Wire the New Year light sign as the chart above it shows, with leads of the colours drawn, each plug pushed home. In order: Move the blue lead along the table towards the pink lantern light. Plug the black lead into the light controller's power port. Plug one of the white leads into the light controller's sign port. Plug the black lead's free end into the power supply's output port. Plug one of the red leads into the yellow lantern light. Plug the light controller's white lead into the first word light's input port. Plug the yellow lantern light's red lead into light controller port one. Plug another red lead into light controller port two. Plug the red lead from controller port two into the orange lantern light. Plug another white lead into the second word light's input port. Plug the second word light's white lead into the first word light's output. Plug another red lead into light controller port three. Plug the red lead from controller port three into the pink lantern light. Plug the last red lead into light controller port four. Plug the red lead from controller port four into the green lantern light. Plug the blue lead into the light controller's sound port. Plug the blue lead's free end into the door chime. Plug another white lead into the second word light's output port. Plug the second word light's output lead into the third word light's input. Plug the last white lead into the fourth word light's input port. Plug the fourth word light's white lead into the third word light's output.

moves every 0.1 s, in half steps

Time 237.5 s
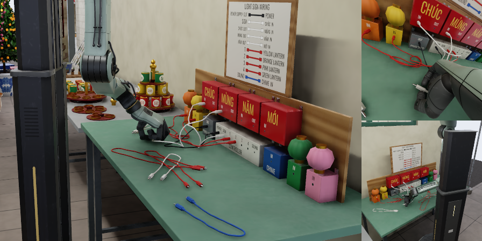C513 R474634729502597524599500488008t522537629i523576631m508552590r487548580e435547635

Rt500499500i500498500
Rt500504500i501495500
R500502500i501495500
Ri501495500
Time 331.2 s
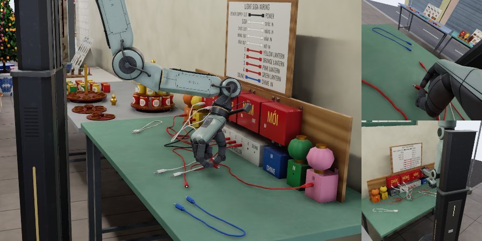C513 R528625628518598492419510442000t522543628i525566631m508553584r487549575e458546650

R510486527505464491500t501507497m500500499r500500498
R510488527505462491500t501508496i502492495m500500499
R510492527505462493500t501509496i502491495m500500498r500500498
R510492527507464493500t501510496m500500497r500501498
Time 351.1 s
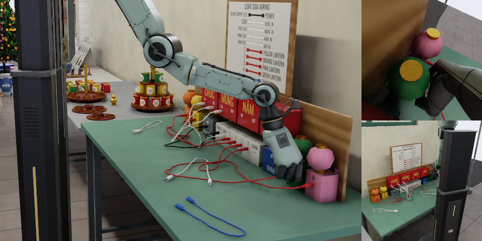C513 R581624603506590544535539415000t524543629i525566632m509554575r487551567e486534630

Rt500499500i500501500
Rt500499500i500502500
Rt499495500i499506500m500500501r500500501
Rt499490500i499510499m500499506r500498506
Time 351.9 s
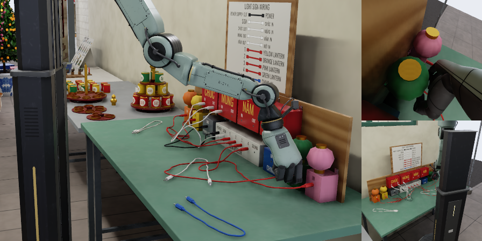C513 R581624603506590544535539415011t522534629i524577630m508552587r487548577e486534630

R492490497m500500503
R478472491
R457462482498490498500r500500501
R439460472495472497500
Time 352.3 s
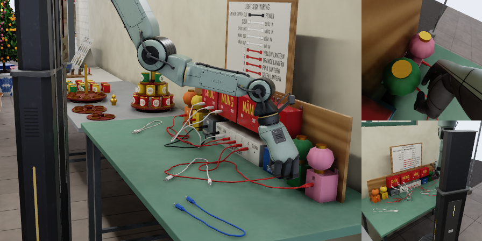C513 R576619601506590543538538416009t522536629i523577630m508552589r487548579e480537632

R429470468493460495500
R431488468491452493500
R435504467491450493500
R439510469493450493500
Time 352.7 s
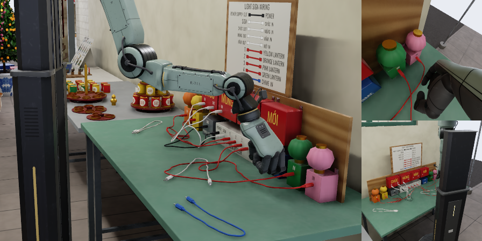C513 R561616593497593537566530431009t522536629i523577630m508552589r487548580e466543632

R443510472495450493500
R448510473495450491500
R448510473494450489500
R448510473496452488500
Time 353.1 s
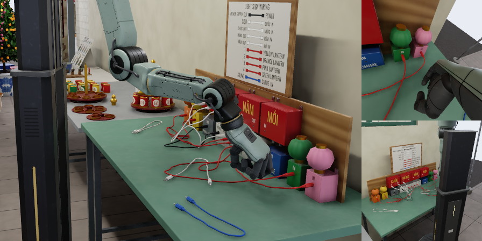C513 R549618587490595530589522460009t522536629i523577630m508552589r487548580e459544631

R450510475497452490500
R450508475499450490500
R448508473498448488500
R443510470500448488500
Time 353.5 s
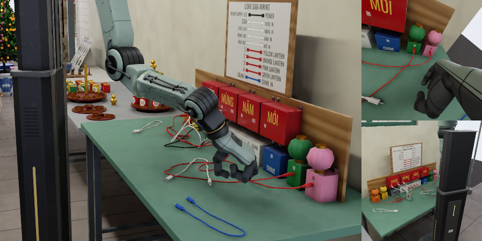C513 R537620581489596524599513496009t522536629i523577630m508552589r487548580e457544626

R437512469503446490500
R430512466504444489500
R422512461504444489500
R422512461505452491500
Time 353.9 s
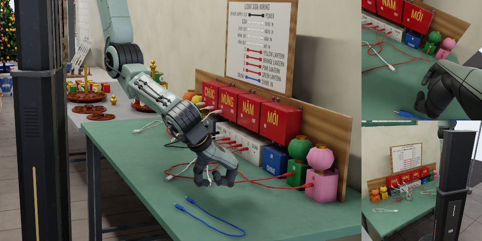C513 R522623573489597521593503537009t522536629i523577630m508552589r487548580e458540614

R437510469503470495500
R459506480502486500500
R481502493
hold
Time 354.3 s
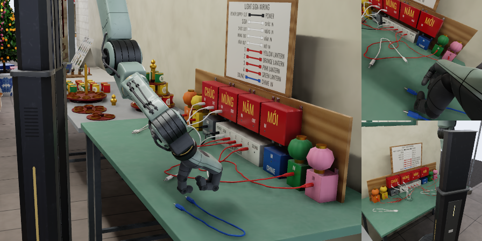C513 R512624569489597522587499549009t522536629i523577630m508552589r487548580e458537607

hold
hold
hold
hold
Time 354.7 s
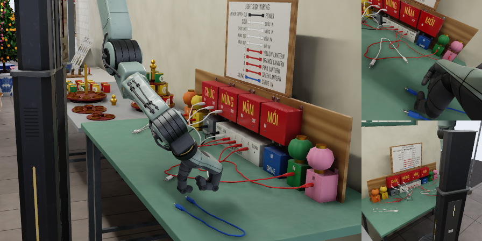C513 R512624569488597522587500549009t522536629i523577630m508552589r487548580e458537607

R500500500
hold
hold
R495514509
R488528518500502500500
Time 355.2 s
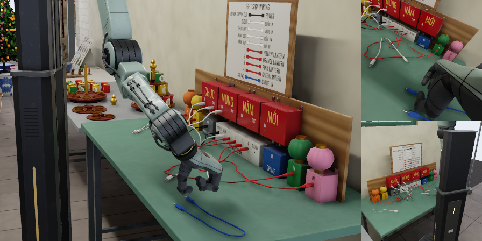C513 R512625569488597521587500549009t522536629i523577630m508552589r487548580e458537608

R489536520
R492536515498502500500
R495530509
R497524505
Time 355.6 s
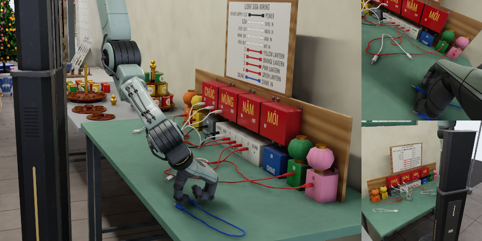C513 R510633573488597521588500548009t522536629i523577630m508552589r487548580e457538608

R500512500
hold
hold
R500502500t499501500i500498500
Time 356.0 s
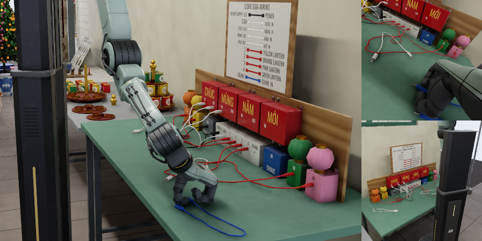C513 R510634573488597521588501548009t523536628i523577630m508552589r487548580e458537608

R500504500t500504500i501495500
hold
Ri501496501
Ri500496501
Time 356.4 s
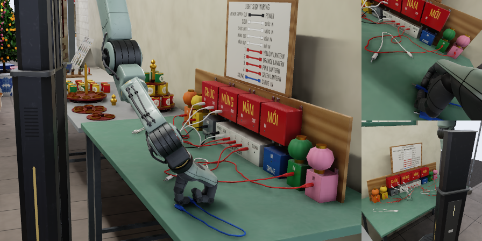C513 R510634573488597521588500548003t523540628i525572630m508552589r487548580e458537608

Ri500495500
Rt499502500i500495500
Rt499503500i500495500
Ri501497499
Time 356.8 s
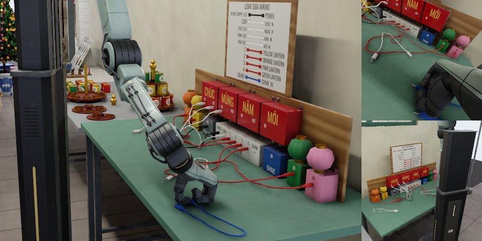C513 R510634573488597521588500548000t522541628i525567631m508552589r487548580e458537608

Rt500502499m500500498r500500498
Rt501504499i501496498
Rm500500497r500500497
hold
hold
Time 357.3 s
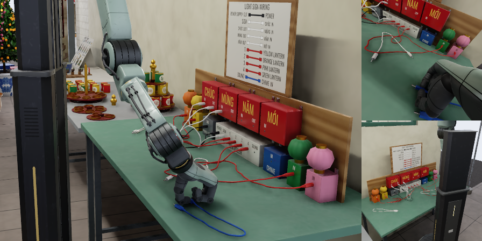C513 R510634573488597521588500548000t523542628i525567631m508552586r487548577e458537608

R520492509500508500500
R543480518498518502500
R558472526497526507500
R563468533497532508500t500504498i500495498m500500499r500501499
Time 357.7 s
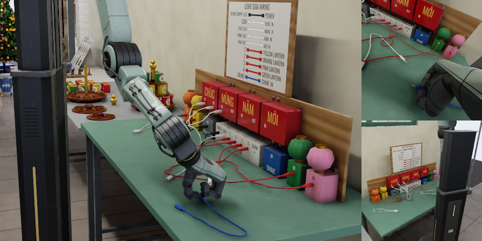C513 R518631576488597521593503537000t523543628i525566631m508552586r487548576e457540615

R560470536497536507500t500505498
R556474534497538507500t500506497i501494497m500500498r500501499
R552478535499538508500i501493496r500500499
R548482537499538508500t501507497
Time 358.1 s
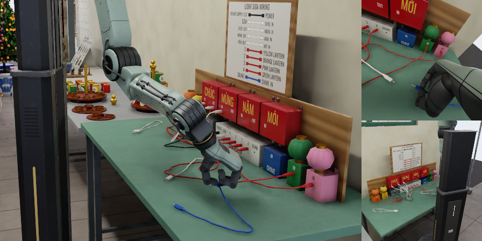C513 R530625584487596523599511510000t523543628i525566631m508552584r487549575e455544626

R544484540499536508500
R540486541499536508500t501508496i502492495m500500499r500500499
R537488543501538508500
R533490546501538508500t501509496i502490495m500500498r500500499
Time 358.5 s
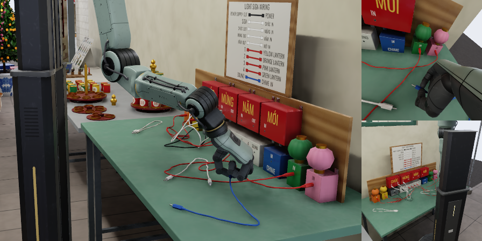C513 R539622593487596526597518482000t523543628i525566631m508552583r487549574e453546634

R525492549501538508500
R522492551503538508500t501511495i502489494r500501499
R516492554505538507500
R512492555505536505500
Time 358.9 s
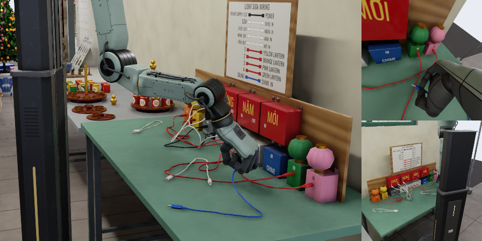C513 R545620604490594532586525455000t523543628i527565631m508552582r487550573e450547641

R506496558505536507500t501512494i501488492m500501499r500500499
R503496560505538507500
R501498563507538507500t501513493i498487491m500501499r500500498
R503500564507536507500t503515492m500500499
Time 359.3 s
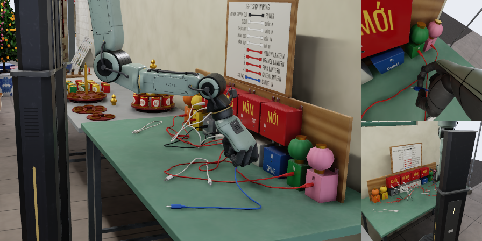C513 R546619618495593537569531434000t521543629i532563630m508553581r487550572e445548645

R504502570507536507500
R507504574507538505500t505515491i498486491m500500499
R511508577509536505500
R516512581509532505500t505516491i500485490m500500499r500501499
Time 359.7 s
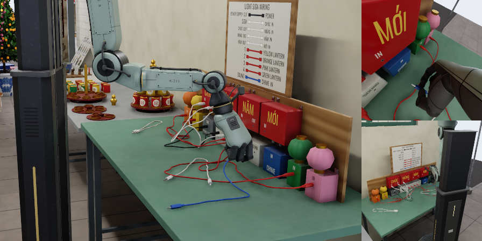C513 R547620634502590543547537420000t522544628i527565631m508553580r487550571e444548648

R520516580507524503500
R521518576504516501500t505517490i502484489m500500499
R517516564
R515512548t505518490i503483489m500500498r500500499
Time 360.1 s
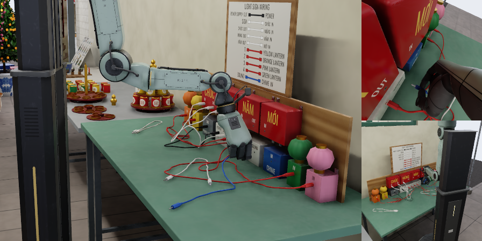C513 R552623651506589544535540415000t522544628i525565631m508553579r487551570e448548649

R508506527502500500500
R501502508t505517491i503485490m500501498r500500498
Rt504515492i502486491m500501498r500501498
Rt504511495i502490494m500501498r500501498
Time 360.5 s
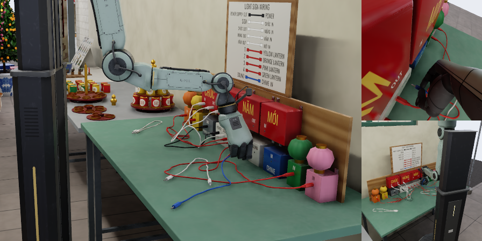C513 R553624654506589545535540415000t522543629i525565631m508554576r487551568e450548649

Rt504510495i502491494
hold
hold
hold
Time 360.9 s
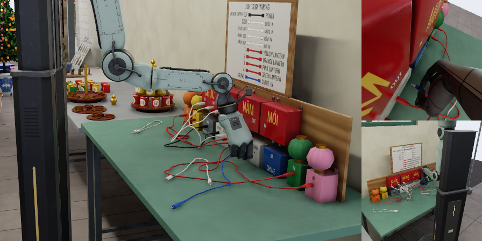C513 R553624654506589545535540415000t523543629i526565631m508554575r487552567e450548649

R513500504
R524502511
R522502509
R513500504
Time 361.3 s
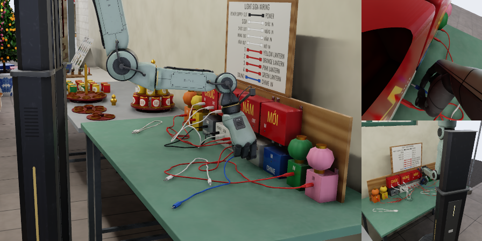C513 R556625656506589545535541415000t523543629i526565631m508554575r487552567e453547650

R508500503
R507498503
hold
Rt503511495i501489494
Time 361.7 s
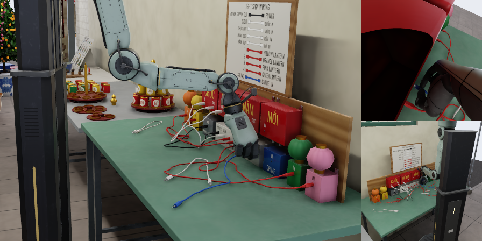C513 R558624656506589545535541415000t523543629i526565631m508554575r487552567e455547650

Ri501490494
Rt504513494i502489493
Rt504515492i503487491
Rt504518490i503484489
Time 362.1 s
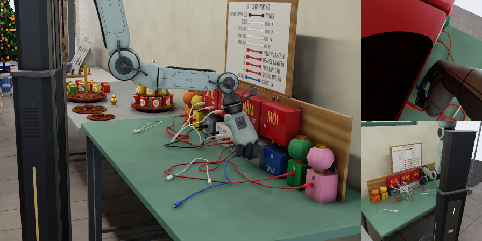C513 R558624656506589545535540415000t523543629i525565631m508554575r487552567e455547650

R504500499t504520489i504482488
R506500501t504516491i503485490
R508498503t504515492
R508498503t504518490i503484489
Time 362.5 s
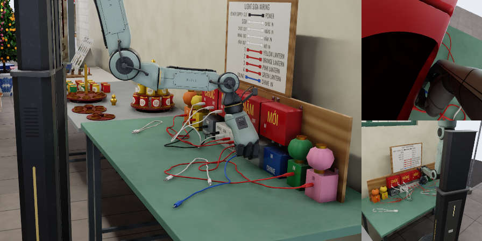C513 R558624656506589545535540415000t523543629i525565631m508554575r487552567e455547650

R511498504t505520489i504482488
R513500504t505521487i504480486
R513498504
R515498504
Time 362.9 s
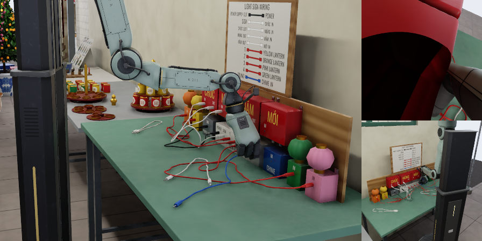C513 R559624657506589545535541415000t523544629i525566631m508554575r487552567e457546650

R517496506
R519496505
R519498507
R522500509
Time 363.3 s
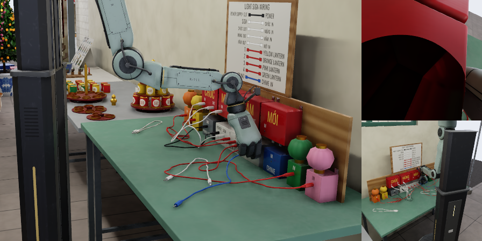C513 R561624657506589545535541415000t522544628i525566631m508554575r487552567e458546650

R515496506
R515492504t503521488
R517496504
R515498504
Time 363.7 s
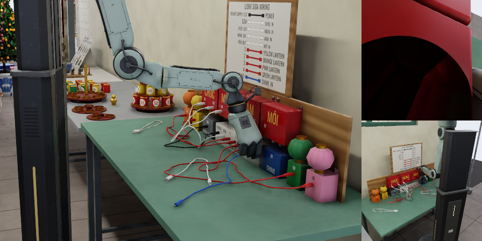C513 R561624657506589545535541415000t521544628i525566632m508554575r487552567e459546650

hold
hold
R508498503
R502500500
R496502499
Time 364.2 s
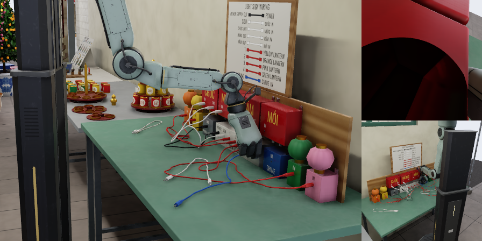C513 R561624657507589545535540415000t521544628i525566632m508554575r487552567e458546650

R492502497
R492502497500500502500t504519489i504481487
Ri504480486
Rt503521487i504480485
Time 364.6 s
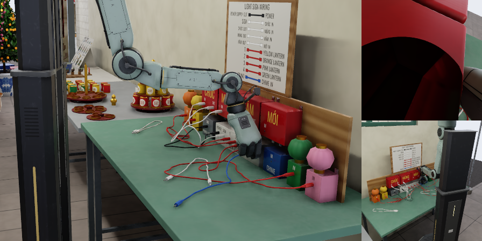C513 R560624657506589545535541416000t522544629i525565632m508554575r487552567e457546650

hold
Rt502516491i503484489
Rt501506497i501494497
R496502499t500499500i499500500
Ri500501500
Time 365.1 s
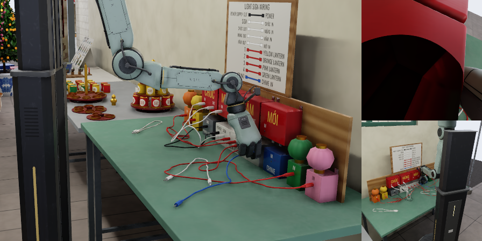C513 R560624657506589545535541416000t523543629i525566632m508554575r487552567e457546650

Rt500499500
Rt500499500i500501500
Rt500497500i500503500
Rt500492500i499509499m500499504r500498504
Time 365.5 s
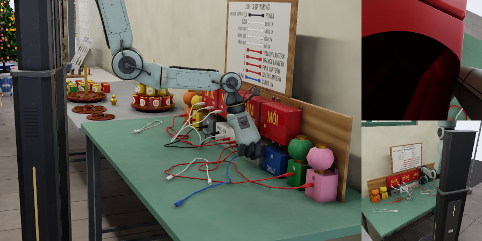C513 R560624657506589545535541415002t523541629i525569632m508554575r487552567e457546650

Rt499490501i498511499m500499507r500497507
Rt500495500i499507499m500500507r500497508
R498496498t499500500i500502500m500500507r500499507
R487482494t500503500i500499500m500500506r500500505
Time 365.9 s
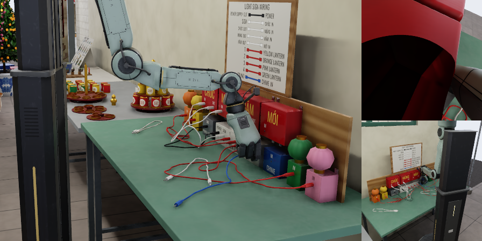C513 R559624657506589545535541415012t522535629i524577631m508553585r487549577e457546650

R473468484500502500500t500502500m500499506r500500504
R455458466498514500500
R440458450494530499500
R438478434492546499500
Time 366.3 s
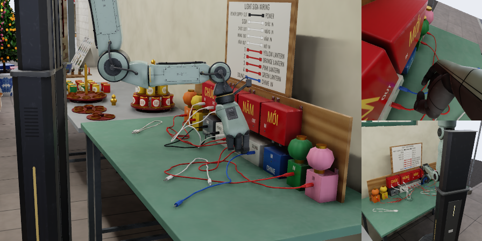C513 R549615648514590541521538410009t522536629i523576631m508553589r487548580e446548649

R442500424490556501500
R448510423488562504500
R453510430486564504500
R456510434487566506500
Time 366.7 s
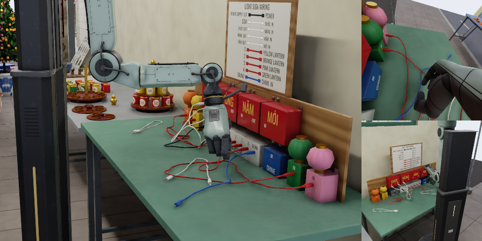C513 R539617631528593524477530408009t522536629i523576631m508553589r487549580e440548649

R457510438489566508500
R461510439489566508500
R463510439489566510500
R463508441492566511500
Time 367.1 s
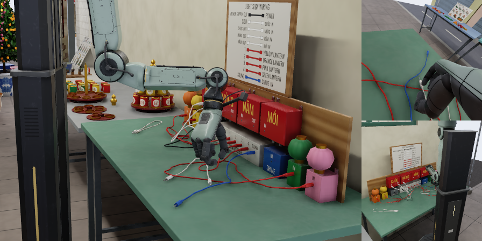C513 R530619616529596503434522429009t522536629i523576631m508553589r487549580e445548648

R463508441494566511500
R463508439494566513500
R462508437496566515500
R462508435496566515500
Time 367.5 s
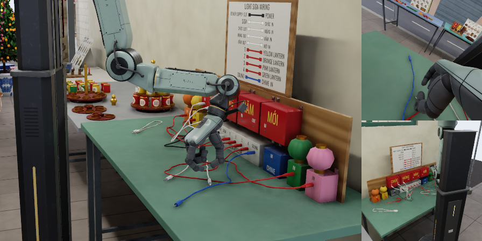C513 R521621602518598488406513469009t522536629i523576631m508553589r487549580e455547645

R460508433498564514500
R457508427500564514500
R454510422502564512500
R454510420502558512500
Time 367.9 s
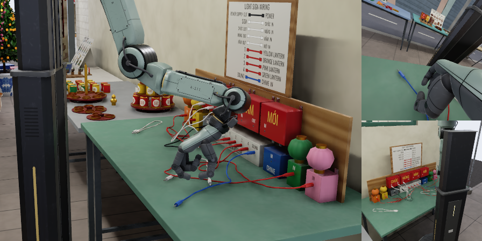C513 R510623586501599484402504517009t522536629i523576631m508553589r487549580e467543634

R454508422503548510500
R463506439503530506500
R472504458500512502500
R485500480
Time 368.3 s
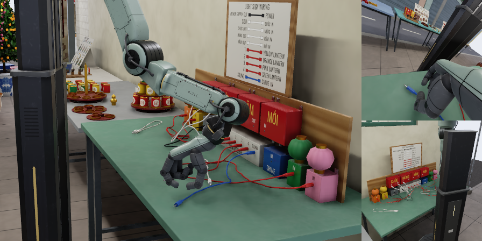C513 R503624574495599486407500535009t522536629i523576631m508553589r487549580e472539623

R495500497498500502500
hold
hold
hold
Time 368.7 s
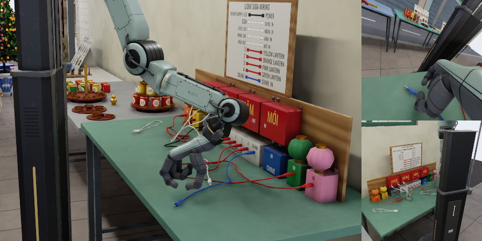C513 R503624574494599485406499535009t522536629i523576631m508553589r487549580e472539623

hold
hold
R497514490500496498500
R493528481500492498500
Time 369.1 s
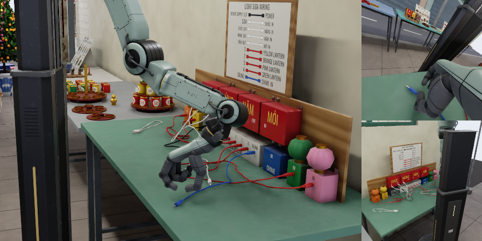C513 R502626573495599485406500534009t522536629i523576631m508553589r487549580e472538623

R491534481500492500500
R494534487500494500500
R497530492500496500500
R500522498
